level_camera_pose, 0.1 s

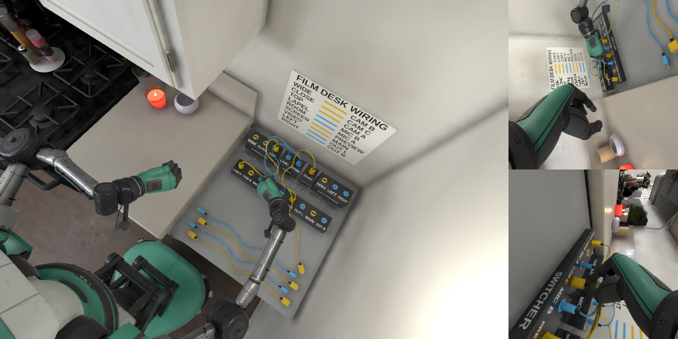R 152 954 310, 41 65 64, -84 -1 55, 0, tips 18 37 125, 24 53 126, 7 45 63, -10 42 56, -22 42 51. L -200 775 285, 1 68 74, -100 -1 2, 10, tips 15 -30 124, 15 -65 125, 7 -44 74, -10 -40 66, -21 -39 59. Base. Camera 1028, 8 93 36, 100 -8 0
R538739327541565564416499555000t500500500i500500500m500500500r500500500l500500500 L450694321501568574400499502010t500500500i500500500m500500500r500500500l500500500 B500500500

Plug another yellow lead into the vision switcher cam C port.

R538739327541567562416501555000t499517494i496482493 L451694321501568574400499502010r500500499
